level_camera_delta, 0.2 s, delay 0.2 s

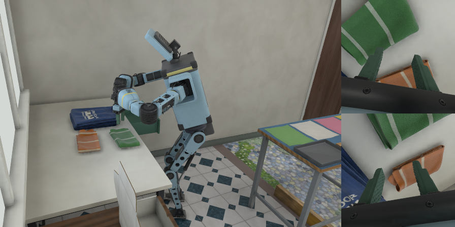R -356 800 1803, -15 90 -41, 32 -35 -88, 49. L -284 788 1623, 0 100 0, -33 0 -95, 49. Base. Camera 1769, 2 40 91, 100 -6 0

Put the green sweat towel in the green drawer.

R517497522528487493500 L500500500 B500500500
